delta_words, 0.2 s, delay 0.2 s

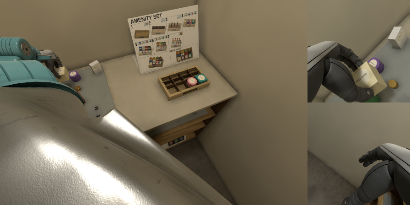R 312 738 -196, 0 100 0, 93 0 36, 96, tips 15 -12 123, 21 106 124, 4 106 125. L -445 450 453, -2 100 1, 32 1 -95, 48, tips 14 -14 124, 23 -77 125, 6 -77 125. Base. Head 40 58. Camera 1469, 0 85 53, 100 0 0

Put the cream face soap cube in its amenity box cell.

R right 0t500500500 L right 103 down 12 near 1 cw 19 tipright 1 close 15t502480497i499509499m500510497 B500500500 E499500
